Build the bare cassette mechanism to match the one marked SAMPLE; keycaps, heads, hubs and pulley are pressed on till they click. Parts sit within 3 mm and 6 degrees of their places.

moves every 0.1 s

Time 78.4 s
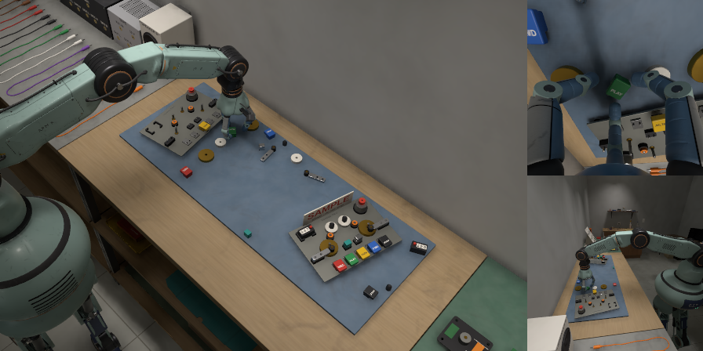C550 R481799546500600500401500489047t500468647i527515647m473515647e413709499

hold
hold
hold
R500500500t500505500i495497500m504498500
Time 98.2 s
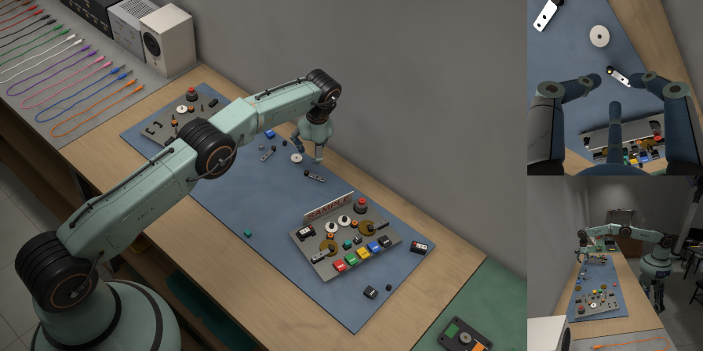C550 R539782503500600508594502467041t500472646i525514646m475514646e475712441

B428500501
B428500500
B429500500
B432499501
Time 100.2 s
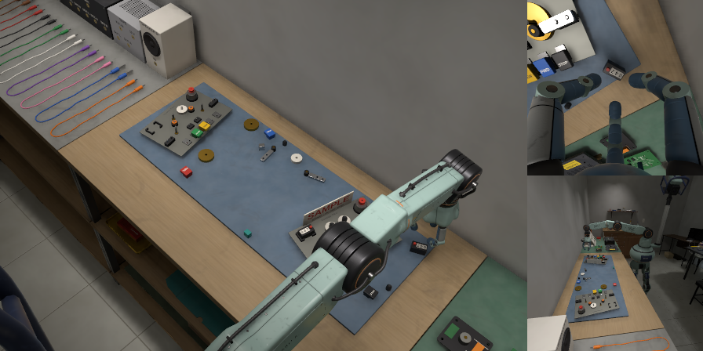C550 R604781441500600508595502468041t500472646i525514646m475514646e540712378

R498519500t500504499i494497498m506496498
R496526501t500501500i498499500m502499500
R495530502500500499500t500504499i495497498m506497498
R496528501t500498501i503502501m497502501
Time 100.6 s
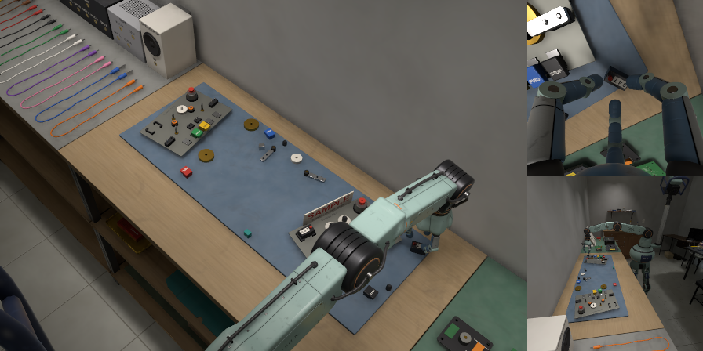C550 R602792442500600508595502468034t500474646i521512645m479512646e539713379

R499521500
R500514500
R500508500
R500504500
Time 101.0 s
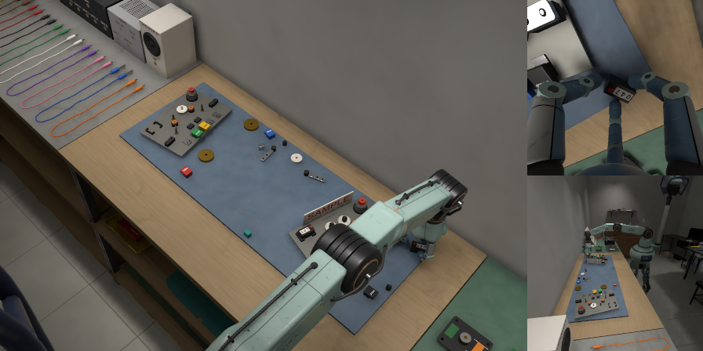C550 R602799442501600508595502468039t500472646i524514646m476514646e539716380

hold
hold
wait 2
Rt500505500i497498500m504498500
hold
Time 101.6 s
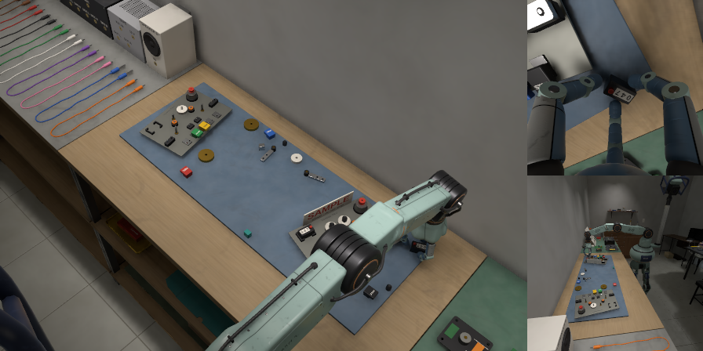C550 R602799442501600508595502468036t500475647i523513646m477513646e539716380

Rt500505500i496498500m504498500
Rt500505500i496498500m504497500
Rt500505500m504497500
Rt500505500i496498500m504497500
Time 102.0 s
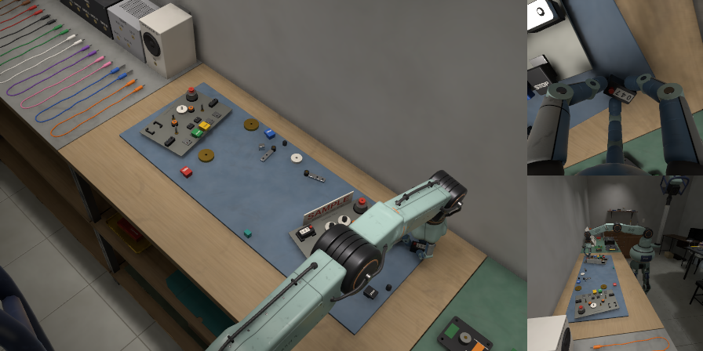C550 R602799442501600508595502468026t500481647i519511646m482510647e539716380

Rt500505500i496498500m504498500
Rt500500499i499499500m501500500
Rt500504498i496497498m505497497
Rt500508496i490494495m511494494
R500499500t500511495i486493493m514492492
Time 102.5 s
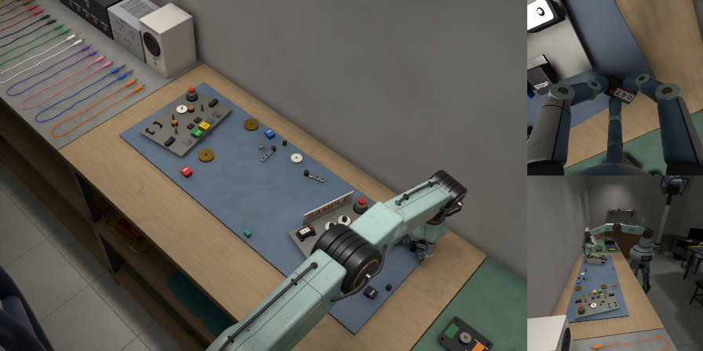C550 R602799442501600508595502468022t500483646i518510646m483509646e539716380

R500492500m513493493
R499483501500498500500
R492470503499485499500
R482460505499469497500
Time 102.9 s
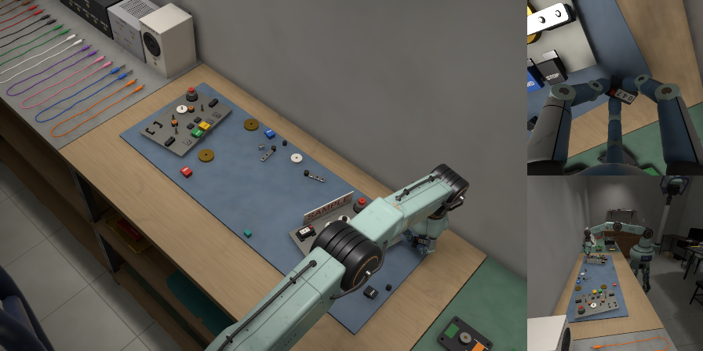C550 R601792442501600507597501477020t500484645i517509646m484509646e538711380

R470464508499459496500
R460475510498453496500
R457487512497451496500
R459494512497451497500
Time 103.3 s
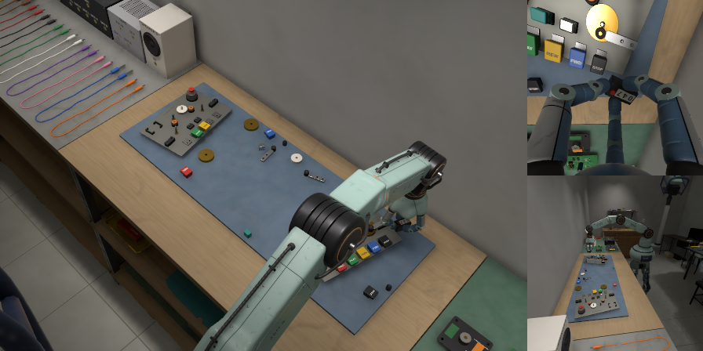C550 R587781445502600507594496534020t500484645i517509646m484509646e527693382

R461498511497451497500
R462499510497451497500
R464499509497451497500
R466500510497451497500
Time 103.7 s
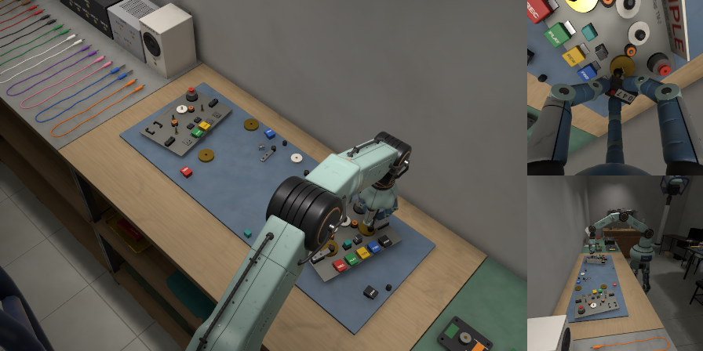C550 R569780450504600504537495593020t500484645i517509646m484509646e517685384

R465500510497451498500
R465500510497451498500
R466500509497452498500t500508497i486494493m513494494
R467500509497451499500
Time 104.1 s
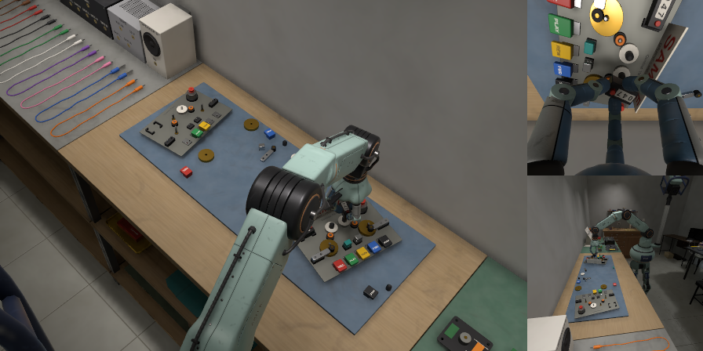C550 R554780455505600503465499594020t500484645i517509646m484509646e509681386

R466500509496451499500
R465499509496451499500
R465500509496452499500
R464500510497451499500
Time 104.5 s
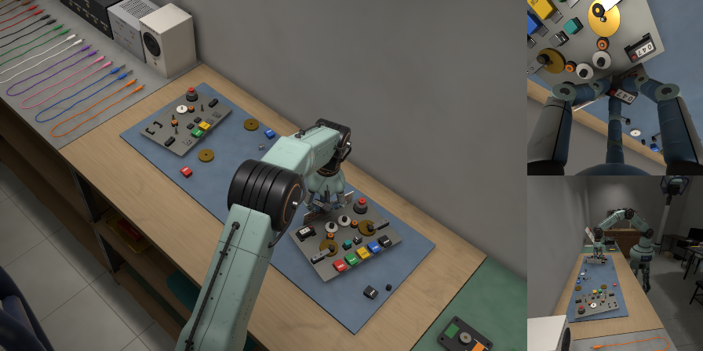C550 R539780458505600500411504546020t500484646i517510646m484509646e501679389

R462500511496450499500
R461500511496451499500
R458500511496451500500
R457500511496452501500
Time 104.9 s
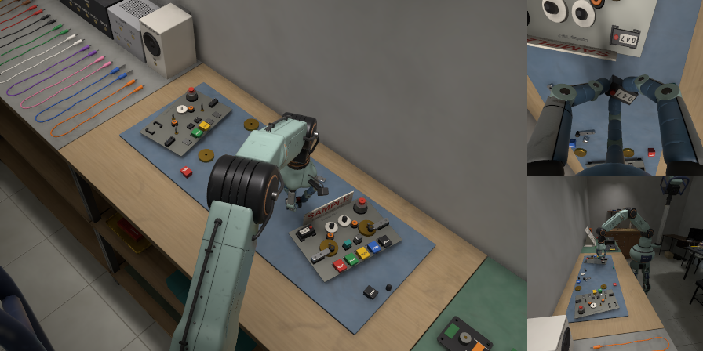C550 R522780463507600498404506473020t500484646i517510646m484509646e492678391

R453502513496453501500
R455505513496458500500
R469510508497470500500
R483514504499482501500
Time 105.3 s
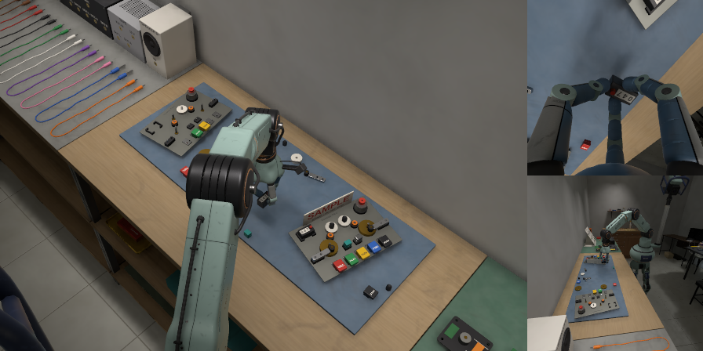C550 R504782468508600497436502423020t500484646i517510646m484509646e483680394

R494510502500492501500
hold
R500500500i486495493m514495494
hold
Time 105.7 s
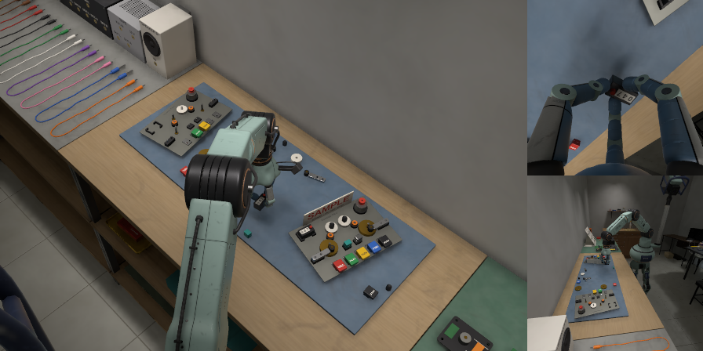C550 R502785468507600497442502418020t500484646i517510646m484509646e482682395

hold
hold
hold
R501500499
hold
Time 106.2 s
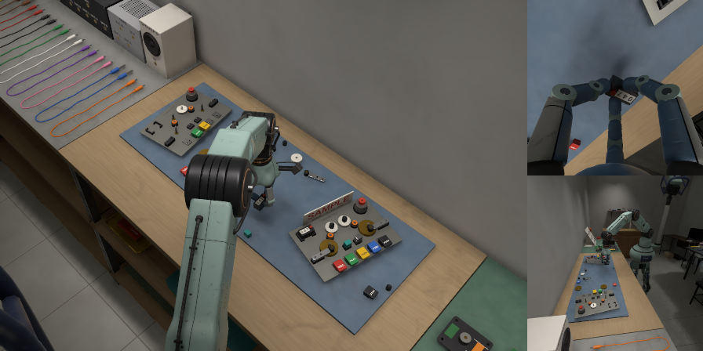C550 R502785468507600497442502419020t500485646i516510646m483509646e483681395

hold
hold
B501500500
B508500500
Rt500506497m515495493 B517500500
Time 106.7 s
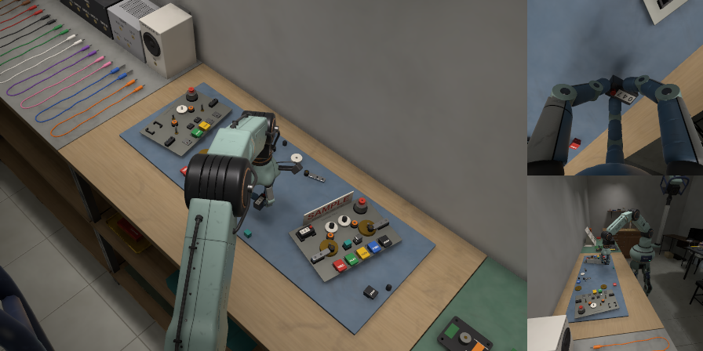C550 R502784469507600497442502419020t500485646i516510646m483509646e482681396

B527500500
B535500500
B543500500
B550500500
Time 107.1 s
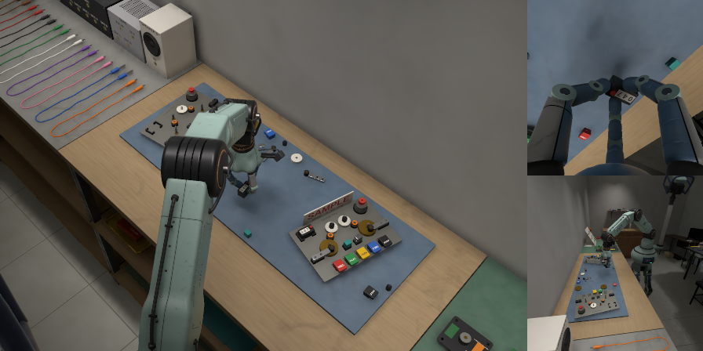C550 R490784480507600497442502419020t500485646i516510646m484509646e471681406

B555500500
B560500500
B564501500
B568501500
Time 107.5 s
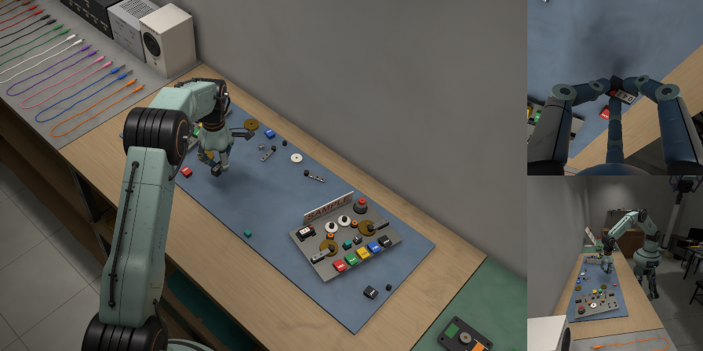C550 R473785497507600497442502419020t500485646i516510646m484509646e453681424

B569500500
B570500500
B569500500
R500500500 B566500500
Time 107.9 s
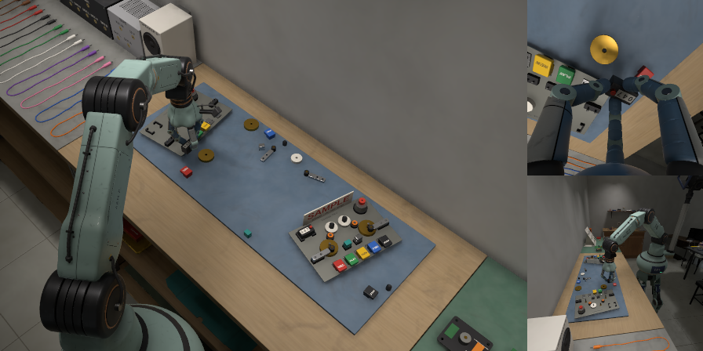C550 R451785518507600497442502419020t500485646i516510646m484509646e431681445

B564500500
B559500500
Ri486494493m516495493 B555500500
B548500500
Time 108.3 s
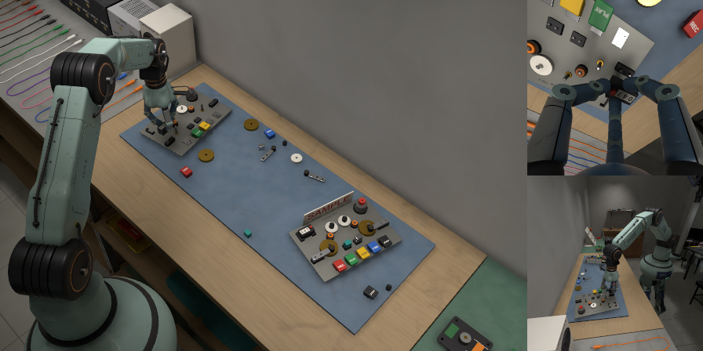C550 R430785538507600497442502419020t500485646i516510646m484510646e412681463

B540500500
B533500500
B525501500
B516501500
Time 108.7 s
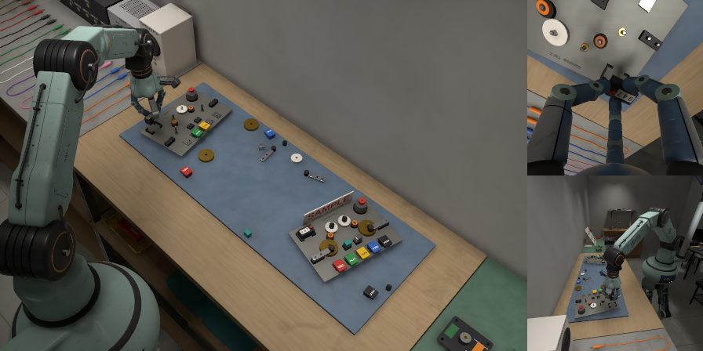C550 R420785547507600497442502419020t500485646i516510646m484510646e401681474

hold
hold
hold
hold
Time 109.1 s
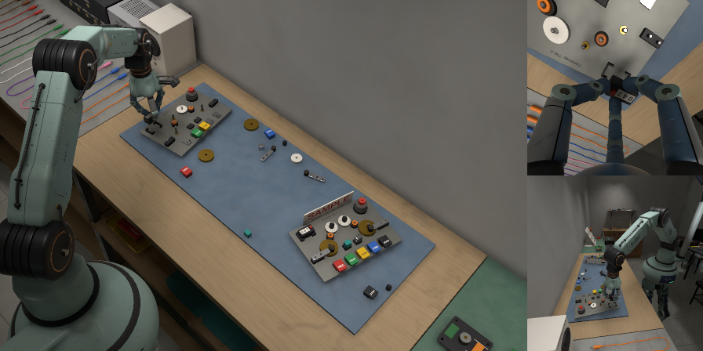C550 R420785547507600497442502419020t500485646i516510646m484510646e400682474

hold
hold
hold
hold
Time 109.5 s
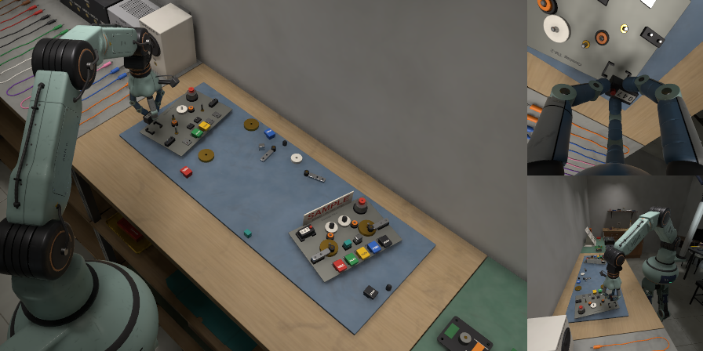C550 R420785547507600497442502419020t500485646i516510646m484510646e400681475

R501509502500500503500
R502518503500499505500
R504519503t500505498i485495493
R503515502500500501500
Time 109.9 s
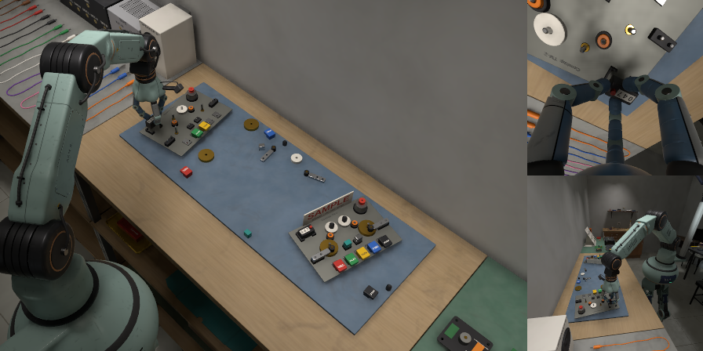C550 R421791549503600497443499418020t500484646i516510646m484510646e402686477

R500508501
hold
hold
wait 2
R500501500501500500500
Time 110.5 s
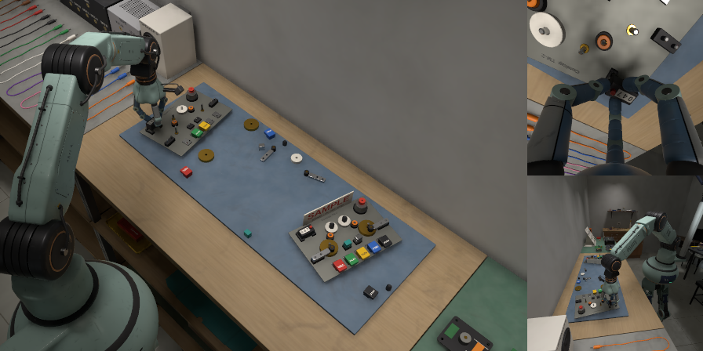C550 R421793549502600497442499418020t500484646i516510646m484510646e402687477

R500503500
R500505500
R500505500
R500505500
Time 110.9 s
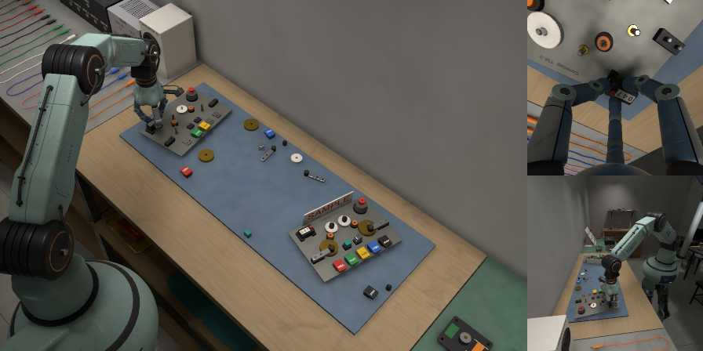C550 R421794549502600498442499418020t500484646i516510646m484510646e403688478

R500504500
R500504500
hold
R500501500
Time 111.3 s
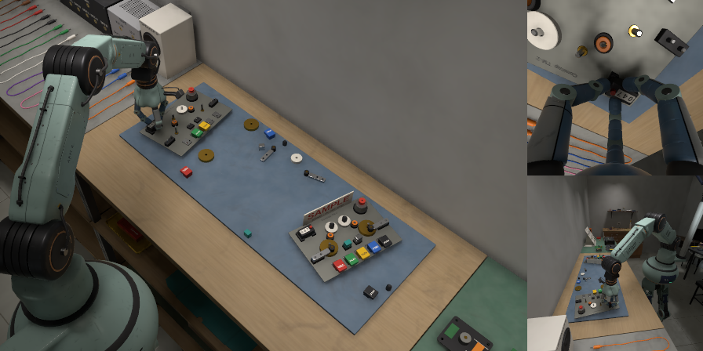C550 R421796549502600498442499418020t500484646i516510646m484510646e403688478

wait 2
Rt500502499i492497497m508498497
Rt500501500i499500500m501500500
Rt500498500i502501500m498501500
Rt500496500i503502500m497502500
Rt500496500i503502500m497502500
hold
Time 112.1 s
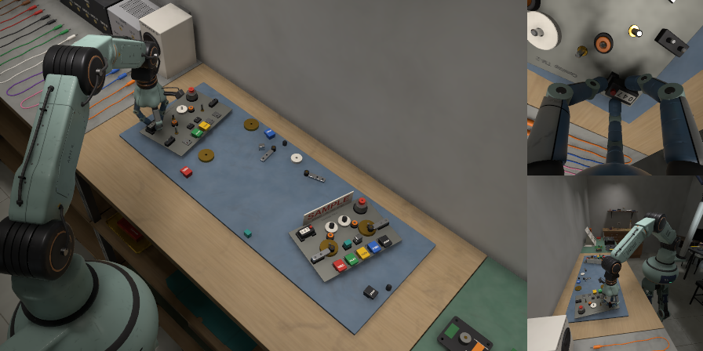C550 R421796549502600498442499418028t500480646i520512646m480511646e403688478

Rt500496500i501500500
hold
R500496500t500497500
R500489500
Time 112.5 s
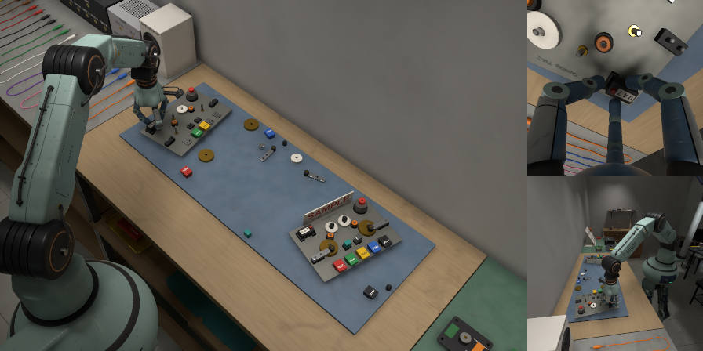C550 R421795549502600498442499418031t500477646i520512646m479512647e403688478

R505480499500502499500
R513472497500505499500
R528475494502512499500i501500501
R548487490503520498500
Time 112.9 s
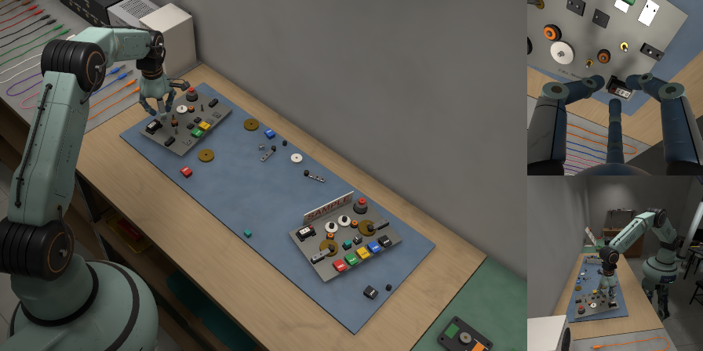C550 R430785547504600499432502427032t500476646i521512647m479512647e405682474

R562496487504528498500
R564500486505533498500
R565500486506537498500
R564500485506539498500
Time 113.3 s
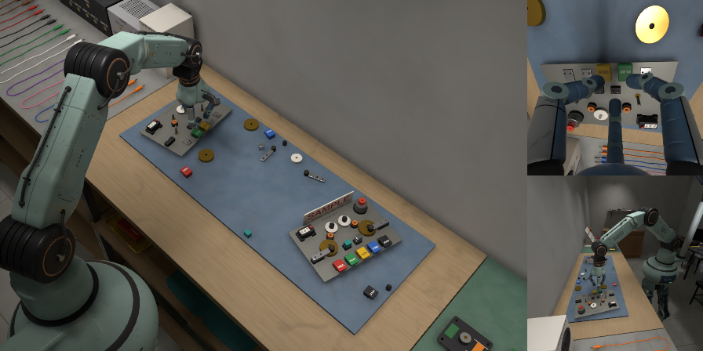C550 R458784541507600504405508470032t500476646i522512647m479512647e418682470

R563499486507540499500
R564500486508542499500
R564500486509543500500
R563499486509542501500
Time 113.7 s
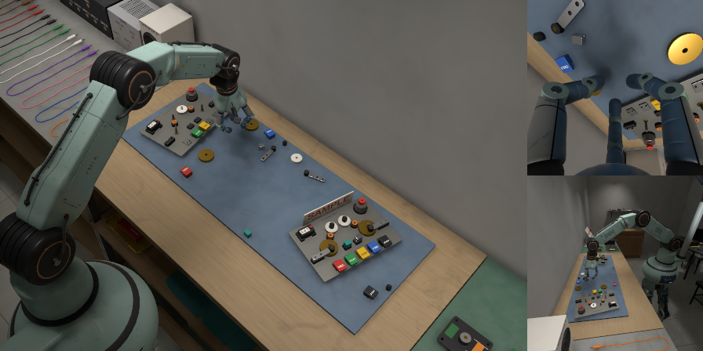C550 R482784536511599510404509525032t500476646i522512647m479512647e431685466

R563500486510541501500
R564500486510540501500
R564500486510538502500
R563500486510535502500
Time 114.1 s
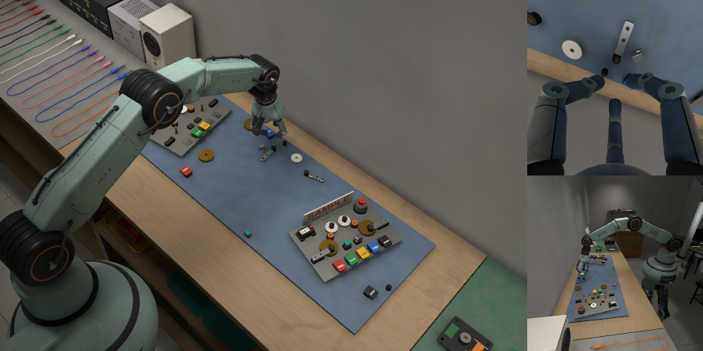C550 R513784529516597516440497580032t500476646i522512647m479512647e444693461

R558504487508529502500
R552510488507524502500
R538516492506517501500
R520517497504510500500
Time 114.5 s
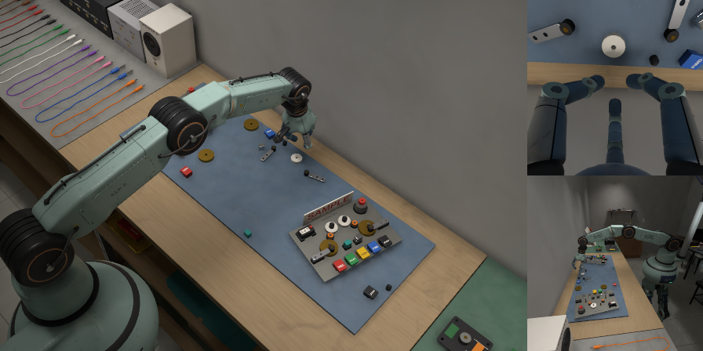C550 R533789525519596519469487594032t500476646i522512647m479512647e456709457

R507514499502505500500
hold
hold
hold
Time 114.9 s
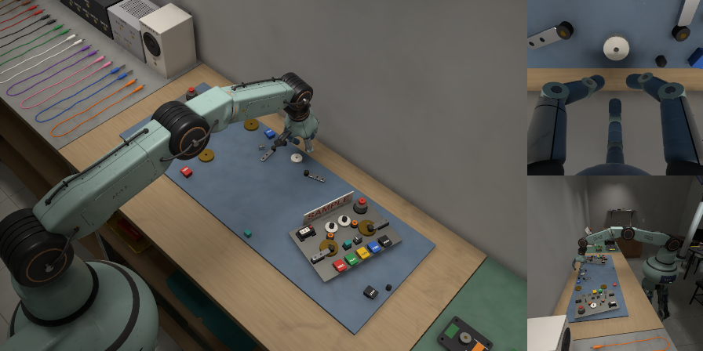C550 R534791525520596520471486595032t500476646i522512647m479512647e457712457

R500504500t500504501i494497500m504497500
R499509501
R499513501t500504500m504497500
R499515500t500503500i498499499
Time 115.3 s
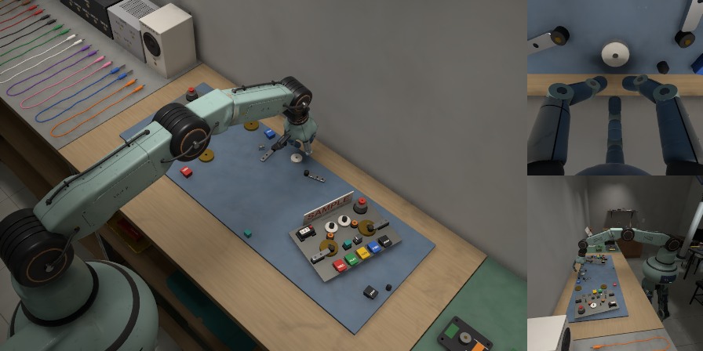C550 R533796525520596520471486595023t500480647i516509647m483509647e458714457

R500516500t500505498i494497497m505498498
R499515499t500503500i498499500m503499500
R495510495t500503499i495497498m505498498
R490503490t500499501i502501501m499501501
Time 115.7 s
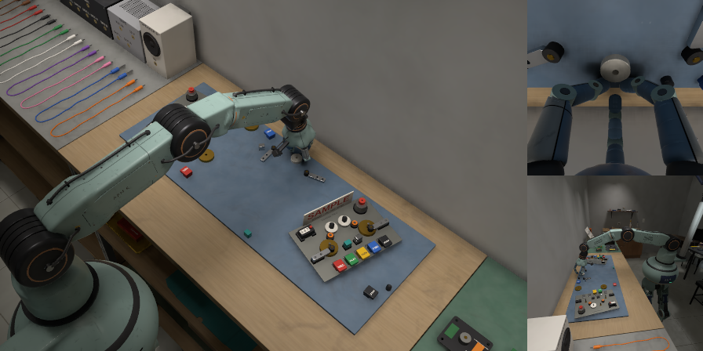C550 R532801524520596520471486595014t500484646i512507646m487508646e458714458

R488500488t500504499i496497498m504497498
R489499488t500506498i493496497m507496497
R491500491t500505498i494496497m506496497
R494500494t500497501i503502502m497502502
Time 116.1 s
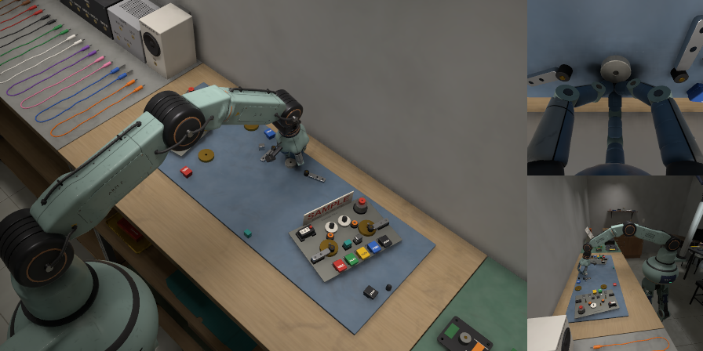C550 R527801519520596520471486595003t500489644i507504643m492504643e455704457

R497500497i506504503
hold
hold
hold
R501499501t500488500i511506500m489506500
